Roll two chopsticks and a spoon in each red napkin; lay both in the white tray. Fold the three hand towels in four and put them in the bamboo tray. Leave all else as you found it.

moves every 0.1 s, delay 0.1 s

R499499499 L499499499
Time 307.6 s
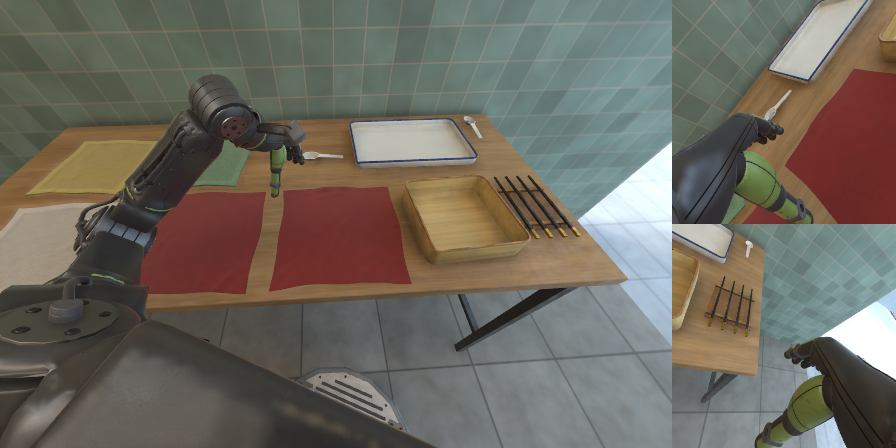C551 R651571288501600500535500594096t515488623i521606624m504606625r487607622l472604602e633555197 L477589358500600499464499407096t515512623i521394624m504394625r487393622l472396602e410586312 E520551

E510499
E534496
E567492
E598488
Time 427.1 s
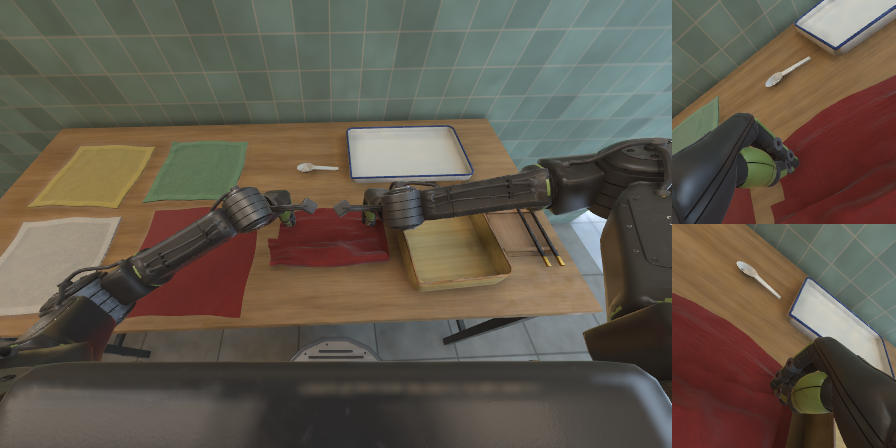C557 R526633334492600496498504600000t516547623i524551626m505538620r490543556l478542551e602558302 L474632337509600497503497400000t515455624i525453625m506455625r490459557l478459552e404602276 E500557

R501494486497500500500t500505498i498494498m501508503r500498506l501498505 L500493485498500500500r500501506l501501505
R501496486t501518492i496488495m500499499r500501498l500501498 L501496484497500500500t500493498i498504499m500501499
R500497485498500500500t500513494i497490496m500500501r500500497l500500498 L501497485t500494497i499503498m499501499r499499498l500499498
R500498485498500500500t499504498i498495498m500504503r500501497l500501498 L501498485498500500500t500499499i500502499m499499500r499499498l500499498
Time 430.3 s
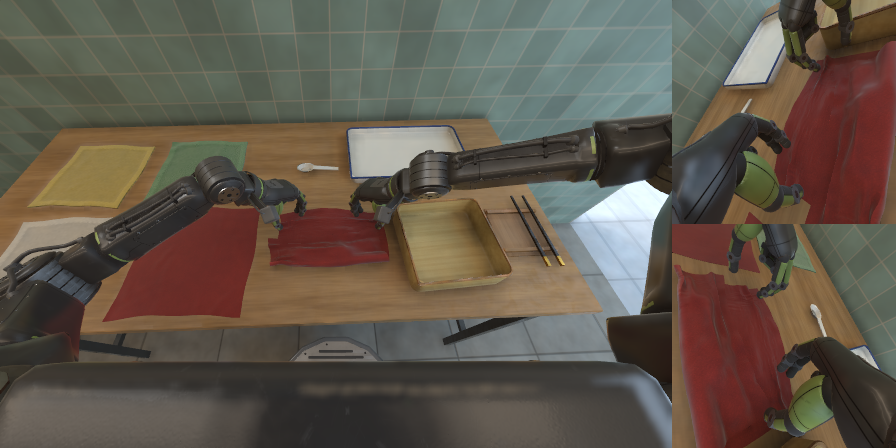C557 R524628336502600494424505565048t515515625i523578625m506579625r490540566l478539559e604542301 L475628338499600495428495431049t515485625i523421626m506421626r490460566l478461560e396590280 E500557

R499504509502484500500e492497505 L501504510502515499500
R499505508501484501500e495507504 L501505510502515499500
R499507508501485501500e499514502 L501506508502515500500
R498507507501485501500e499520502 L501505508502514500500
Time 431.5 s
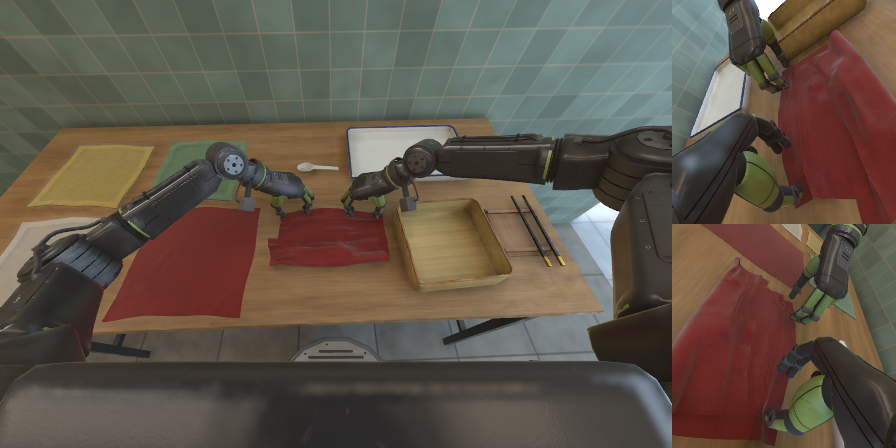C557 R523635345500600500403500523048t515515625i523578625m506579625r490540566l478539559e601554303 L476634347500600499404500472049t515485625i523421626m506421626r490460566l478461560e402590287 E500557

hold
hold
R500502499 L500502499
R501505499 L500505499501500499500
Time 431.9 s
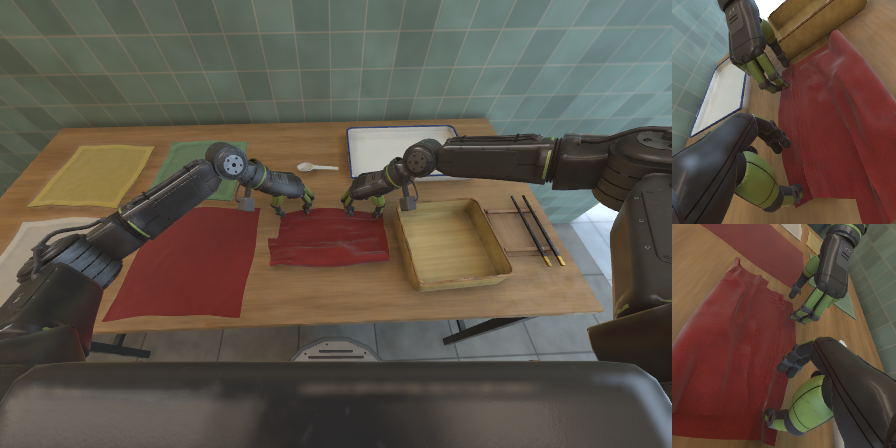C557 R523635345500600500403500523048t515515625i523578625m506579625r490540566l478539559e601555303 L476634347500600499404500471049t515485625i523421626m506421626r490460566l478461560e402590287 E500557

R501507498501500501500 L500507498
R500507498 L499506498
R500506499500500501500 L499506499501500499500
R500505499500500501500 L500506499
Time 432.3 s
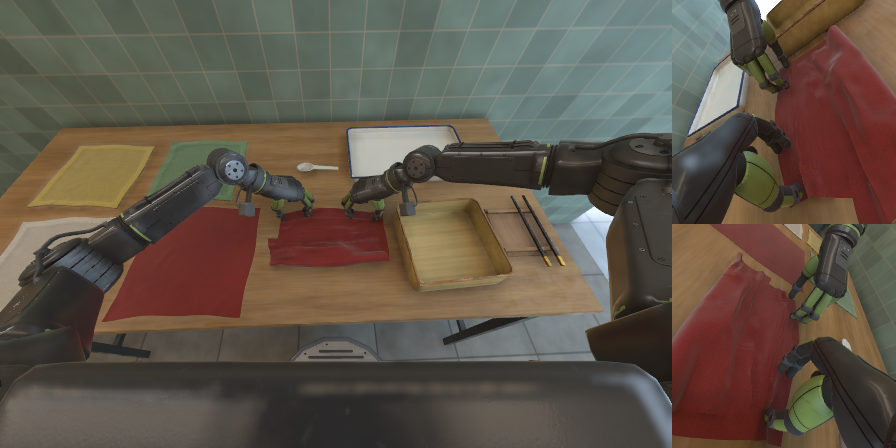C557 R523639345499600500403499523048t515515625i523578625m506579625r490540566l478539559e601557303 L476637347501600500404501471049t515485625i523421626m506421626r490460566l478461560e402591286 E500557

R500504499
hold
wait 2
L500500499t501500499
R500501499 L500501499
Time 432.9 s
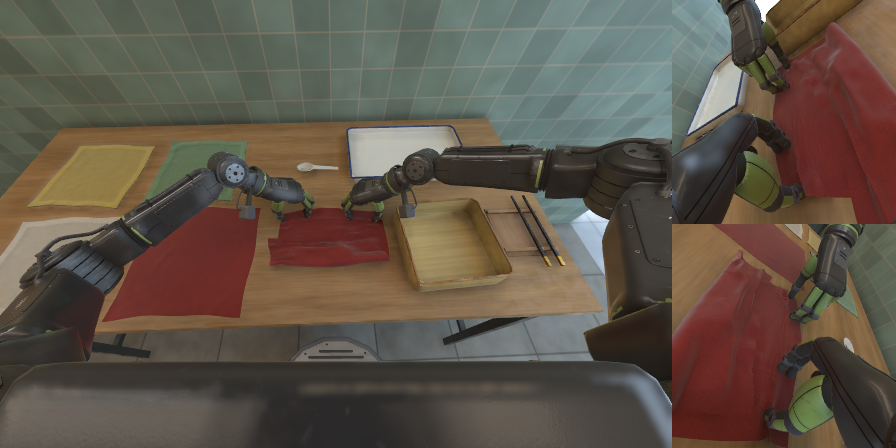C557 R523640345499600500403499523048t515515625i523578625m506579625r490540566l478539559e601559302 L476639347502600501404502471049t515485625i523421626m506421626r490460566l478461560e402592285 E500557

R500502499 L500502499
R500502499 L500502499t501499500
R500503499 Lm500500499
Rt499500499 L500503499
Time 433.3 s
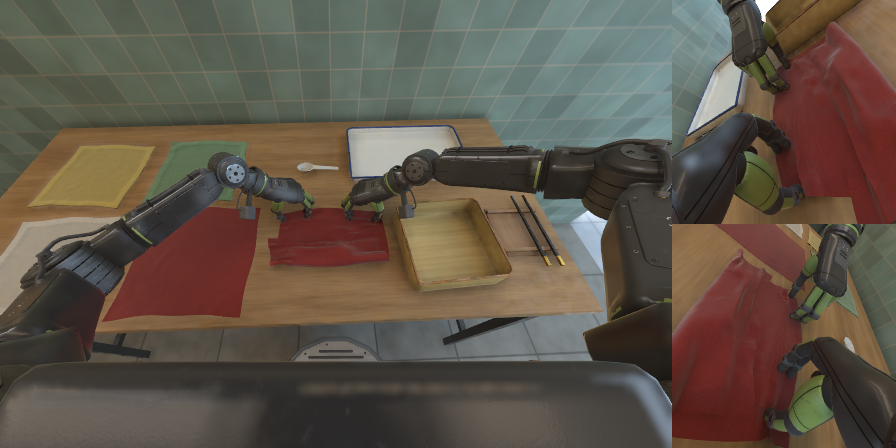C557 R523641345499600501403499523049t515515625i523578625m506579625r490540566l478539559e601559303 L476639348502600501404502471049t515485624i523421626m506421626r490460566l478461560e402592285 E500557

Rt499501499
hold
hold
Ri501501500 Lt501498501
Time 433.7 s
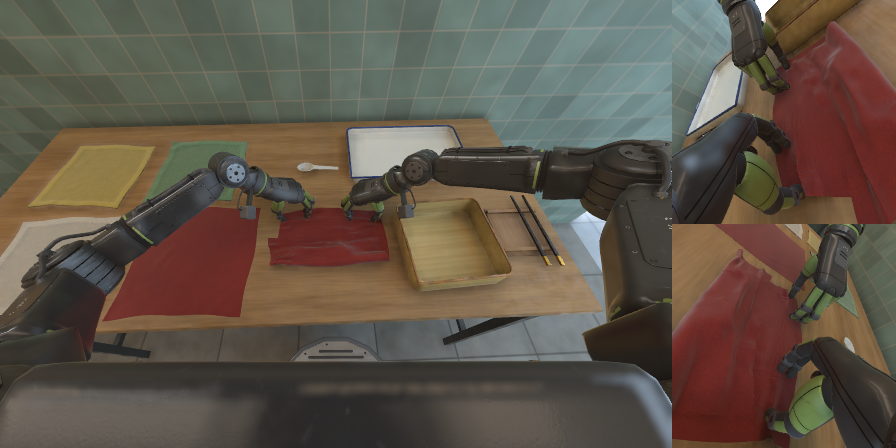C557 R523641346498600501403498523048t515515624i524578625m506578625r490540566l478539559e601559303 L476639348501600501404502471049t515485624i523422626m506421625r490460566l478461560e402592286 E500557

hold
Rm501500500 L500503498
hold
R501502498500500500500t500505500i500495500m500495500 L500503498t501494500i500506500m500504501
R500503498 L501503499t500495500
Rm500495500 Li500506500m500505501
R499503499i500495500m500495500 L502502499t500494500i500506500m500506500
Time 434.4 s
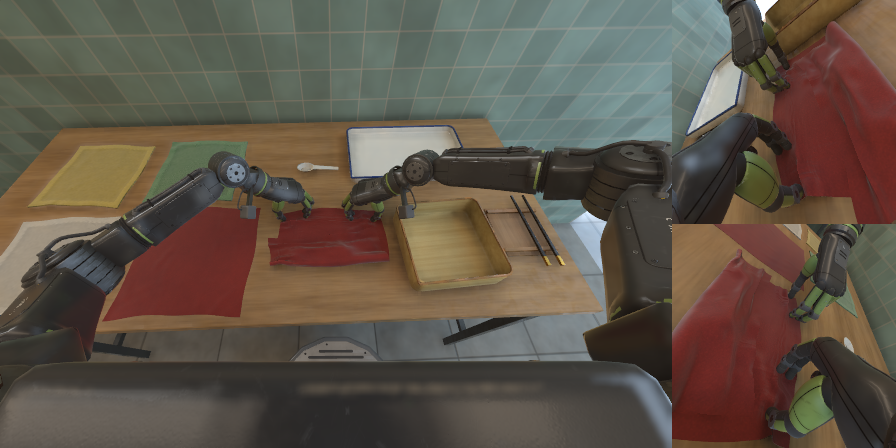C557 R523641346498600501403498524043t515517624i524575625m506574625r490540566l478539559e601560303 L476639348501600501404501471045t515485625i523426626m506424626r490460566l478461560e403592286 E500557

R499502499t501504500m500495500 L502502499i500506500m500506500
R499503499t500499500i500495500m500495500 L502502500i500506500m500506500
Ri500495500m500495500 L502502499t501493500i500506500m500506500
R500503499i500495500m500495500 L502502499i500507499m500506499
